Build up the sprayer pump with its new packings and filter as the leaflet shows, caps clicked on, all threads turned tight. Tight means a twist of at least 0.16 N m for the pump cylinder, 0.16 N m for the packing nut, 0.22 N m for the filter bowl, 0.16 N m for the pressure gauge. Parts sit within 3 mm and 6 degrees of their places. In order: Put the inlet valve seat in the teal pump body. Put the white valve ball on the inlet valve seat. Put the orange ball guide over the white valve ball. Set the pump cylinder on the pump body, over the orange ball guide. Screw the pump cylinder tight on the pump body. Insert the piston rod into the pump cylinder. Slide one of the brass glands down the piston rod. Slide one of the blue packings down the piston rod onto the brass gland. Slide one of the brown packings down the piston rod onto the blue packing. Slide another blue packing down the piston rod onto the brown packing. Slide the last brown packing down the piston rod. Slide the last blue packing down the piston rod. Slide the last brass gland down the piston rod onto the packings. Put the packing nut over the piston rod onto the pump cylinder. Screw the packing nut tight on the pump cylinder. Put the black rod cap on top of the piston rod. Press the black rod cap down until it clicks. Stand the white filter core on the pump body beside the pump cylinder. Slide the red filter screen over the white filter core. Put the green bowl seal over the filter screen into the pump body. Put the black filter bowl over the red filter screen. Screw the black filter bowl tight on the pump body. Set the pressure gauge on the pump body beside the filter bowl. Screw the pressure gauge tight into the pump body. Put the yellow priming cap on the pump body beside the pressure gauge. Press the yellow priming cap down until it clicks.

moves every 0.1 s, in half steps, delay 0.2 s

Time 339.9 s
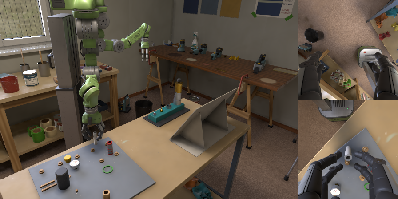C526 R430666484500600500600500501028t518478646i518522646m482522647r482478646e415607559 L493626725500600500504500400126t518574647i518426647m482426647r482574647e437590679

Rt500504500i500495500m500495500r500505500
Rt500499500i500500499r500505500
Ri500500499m500496500
Rt500504499i500494498m500497499r500503499
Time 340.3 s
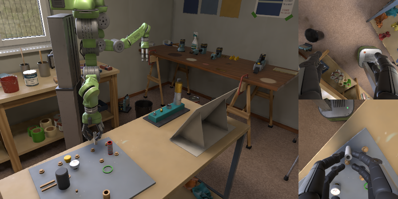C526 R430665483500600500600500501015t518485647i518516647m482515646r482484647e415607558 L493626725500600500504500400126t518574647i518426647m482426647r482574647e437590679

Rt500508498i500489497m500493497r500507497
Rt500511496i500485495m500490495r500510495
hold
Rt500511496i500485495m500494498r500506498
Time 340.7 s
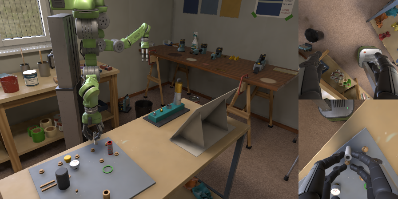C526 R430665483500600500600500501013t518486647i518514646m482510645r482490645e415607558 L493626725500600500504500400126t518574647i518426647m482426647r482574647e437590679

hold
Ri500485494
hold
Rt501509496i500486494m500497498r500503498
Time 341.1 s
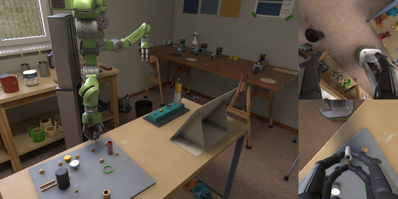C526 R430665483500600500600500501012t518487647i518514647m482506643r482494644e415607558 L493626725500600500504500400126t518574647i518426647m482426647r482574647e437590679

Rt501508497i500487495m500498499r500502499
hold
hold
R498488500
R500466500
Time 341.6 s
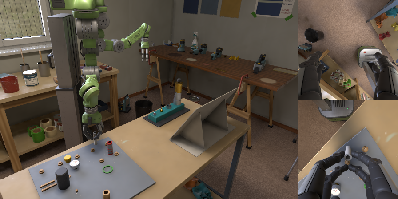C526 R430665483500600500600500501012t519486647i518514647m482507643r482493644e415607558 L493626725500600500504500400126t518574647i518426647m482426647r482574647e437590679

R508436497
R523410492
R547400490
R577404487
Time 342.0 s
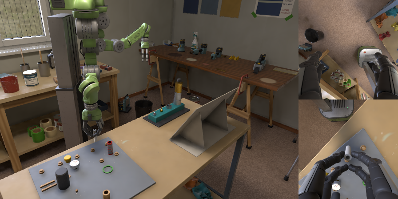C526 R430661483500600500600500501012t519486647i518514647m482507643r482493644e415605558 L493626725500600500504500400126t518574647i518426647m482426647r482574647e437590679

R601420489
R615436496
R622452506500498500500
R625462517
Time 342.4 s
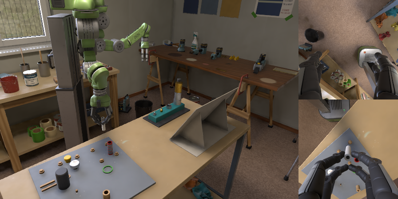C526 R446639481500600500600500501012t519486647i518514647m482507643r482493644e418597550 L493626725500600500504500400126t518574647i518426647m482426647r482574647e437590679

R626472531
R623478543t499508497i501488495m500498499r500502499
R620484554i501488495e549490488
R615488562502498496500i501488495e549486496
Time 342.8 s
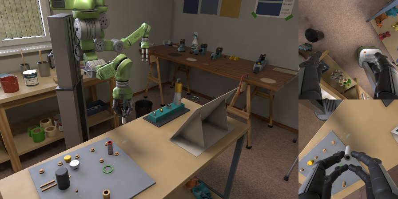C526 R472631484499600500600501501012t519486647i518514647m482507643r482493644e428593542 L493626725500600500504500400126t518574647i518426647m482426647r482574647e437590679

R608494571i501488495e548488504
R603498581i501488495e547490510
R597500591500500498500i501487495
R590502596i501487495
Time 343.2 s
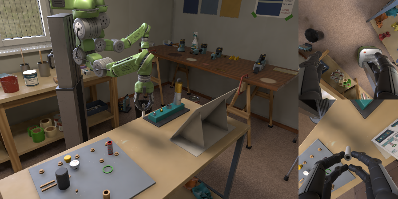C526 R494628495499600500600501502012t518486647i518514647m482507643r482493644e439590541 L493626725500600500504500400126t518574647i518426647m482426647r482574647e437590679

R584506603i501487495
R577510609500498498500i501488495
R567512612i501488495
R558514617i501488495
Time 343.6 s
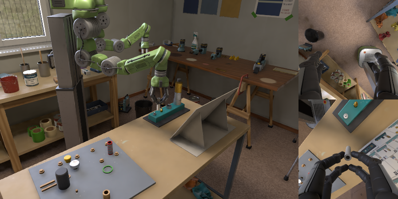C526 R517628518499600500600501502012t518486647i518514647m482507643r482493644e449589545 L493626725500600500504500400126t518574647i518426647m482426647r482574647e437590679

R550518621i501488495
R544522624i501487495
R534530619i501487495
R525536612i501488495
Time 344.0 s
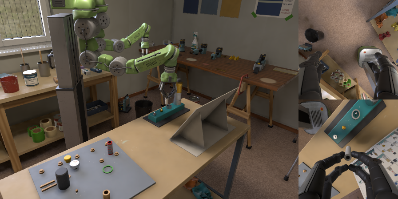C526 R530631542499600499600501503012t518486647i518514647m482507643r482493644e458592553 L493626725500600500504500400126t518574647i518426647m482426647r482574647e437590679

R514538590i501488495
R507538557i501488495
R502530526i501488495
Ri501488495
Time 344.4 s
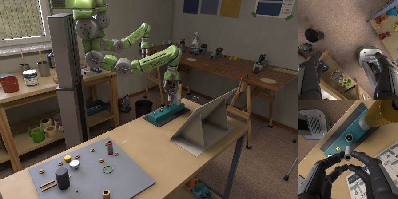C526 R536638566499600499600501503012t518486647i518514647m482507643r482493644e462596561 L493626725500600500504500400126t518574647i518426647m482426647r482574647e437590679

Ri501488495
Ri501487495
R498500498i501487495
R498504502i501488495
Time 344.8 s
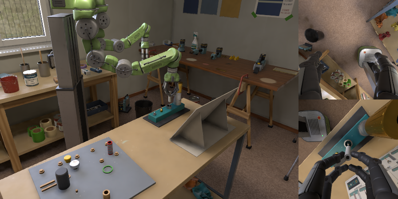C526 R537642570500600500600500503012t518486647i518514647m482507643r482493644e462599563 L493626725500600500504500400126t518574647i518426647m482426647r482574647e437590679

R497508506
R497512508
R499516508500498498500
R500516504
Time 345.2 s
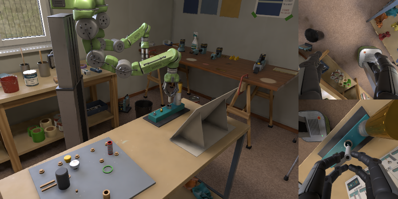C526 R537643570500600500600500503012t518486647i518514647m482507643r482493644e462599563 L493626725500600500504500400126t518574647i518426647m482426647r482574647e437590679

R498516500
R498516498
R498516498
R498512498
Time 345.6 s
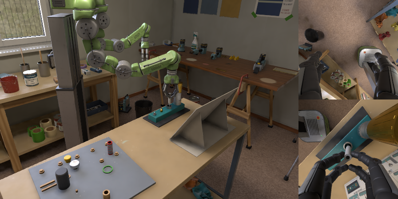C526 R537646572500600500600500504012t518486647i518514647m482507643r482493644e462601563 L493626725500600500504500400126t518574647i518426647m482426647r482574647e437590679

hold
hold
hold
hold
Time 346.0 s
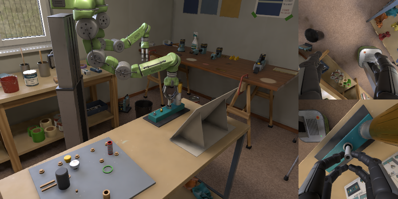C526 R537649572500600500600500504012t518486647i518514647m482507643r482493644e461602563 L493626725500600500504500400126t518574647i518426647m482426647r482574647e437590679

hold
hold
R498498498
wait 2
R496506498
R496516498
R498522498
R498520500
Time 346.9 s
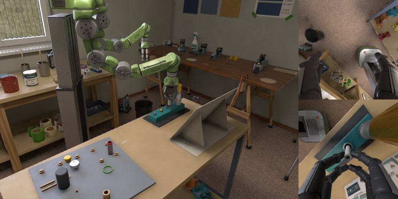C526 R537649571500600500600500504012t518486647i518514647m482507643r482493644e461602563 L493626725500600500504500400126t518574647i518426647m482426647r482574647e437590679

R498518500
R498514498
R498506498
hold
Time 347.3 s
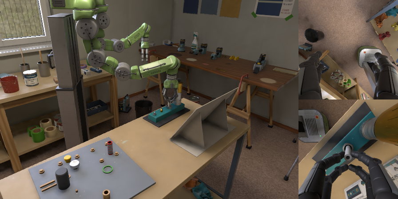C526 R537654571500600500600500504012t518486647i518514647m482507643r482493644e461604563 L493626725500600500504500400126t518574647i518426647m482426647r482574647e437590679

hold
Rt500504499i500494498m500499500r500501500
Rt500500499i500499500m500499500r500501500
Rt500499500i500501500m500501500r500499500
Rt500499500i500502500m500502500r500498500
Rt500498500i500502500m500503500r500497500
Rt500497500i500503500m500503500r500497500
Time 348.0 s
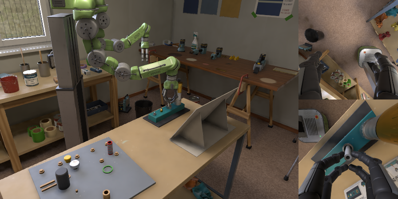C526 R537655571500600500600500504015t518484647i518515647m482508644r482493644e461604563 L493626725500600500504500400126t518574647i518426647m482426647r482574647e437590679

Rt500494499i500505499m500508501r500492501
Rt500496500i500504500m500509502r500491502
Ri500503500m500508502r500491502
Rm500506502
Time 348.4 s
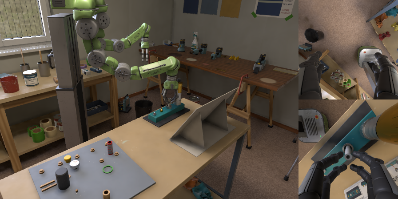C526 R537655571500600500600500504023t518480647i518519646m482513644r482487644e461604563 L493626725500600500504500400126t518574647i518426647m482426647r482574647e437590679

hold
Rr500498501
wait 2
R496478496t501495500i500505500m500506500r500495500
R495456488r500495500
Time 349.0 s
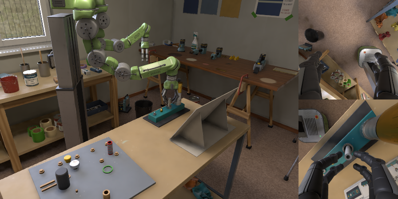C526 R537655571500600500600500504026t518479647i518521647m482520646r482479647e461604563 L493626725500600500504500400126t518574647i518426647m482426647r482574647e437590679

R486448453
R475454416
R465466389
R458478376
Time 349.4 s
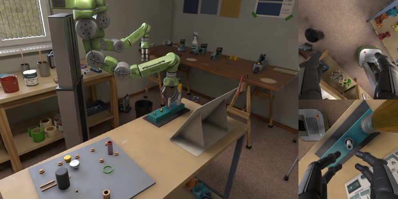C526 R535647565501600500600499504036t519474647i518525647m482526647r482475647e460603562 L493626725500600500504500400126t518574647i518426647m482426647r482574647e437590679

R451488371
R445492373
R438498378500498502500
R432500382
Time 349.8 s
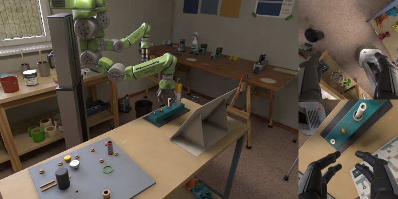C526 R527643540501600501600499504036t519474647i518526647m482526647r482474647e454602553 L493626725500600500504500400126t518574647i518426647m482426647r482574647e437590679

R425502385
R421504387e460494475 Le502502500
R417506391
R412508396
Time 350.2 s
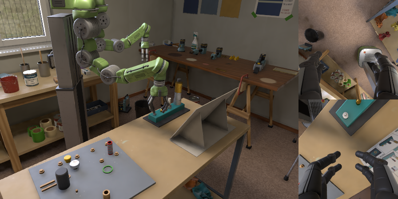C526 R513643515501600501600499505036t519474647i518526647m482526647r482474647e446602545 L493626725500600500504500400126t518574647i518426647m482426647r482574647e437590679

R406510400
R402512405
R397512409
R395514415
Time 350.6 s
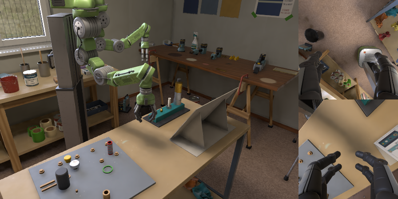C526 R494645494501600501600499505036t519474647i518526647m482526647r482474647e438602541 L493626725500600500504500400126t518574647i518426647m482426647r482574647e437590679

R392516421
R390520426
R391524435
R400526445
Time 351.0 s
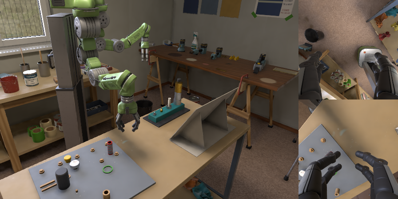C526 R473648476501600501600499505036t519474647i518526647m482526647r482474647e430603537 L493626725500600500504500400126t518574647i518426647m482426647r482574647e437590679

R425526461
R452522478
R477514490
hold
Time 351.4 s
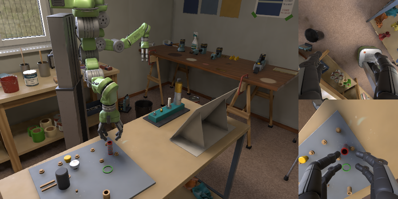C526 R455653466501600501600499505036t519474647i518526647m482526647r482474647e425604535 L493625725500600500504500400126t518574647i518426647m482426647r482574647e437590679

hold
hold
hold
hold
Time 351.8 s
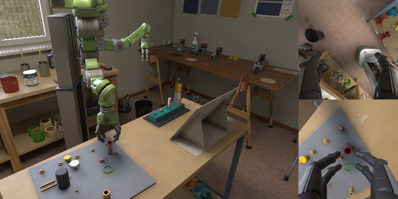C526 R453654465500600501600500505036t519474647i518526647m482526647r482474647e424605535 L493626725500600500504500400126t518574647i518426647m482426647r482574647e437590679

hold
hold
R498500502
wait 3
R498514498e500518498
R499530494498500500500e500522498
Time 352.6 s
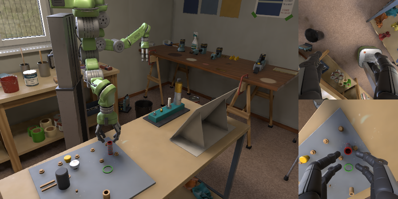C526 R453654465500600500600500505036t519474647i518526647m482526647r482474647e424605535 L493626725500600500504500400126t518574647i518426647m482426647r482574647e437590679

R498540496
R498538498
R498536502
R498524500
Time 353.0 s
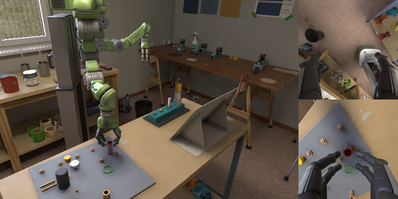C526 R453661464500600500600500505036t519474647i518526647m482526647r482474647e424608535 L493625725500600500504500400126t518574647i518426647m482426647r482574647e437590679

R498512500
hold
hold
hold
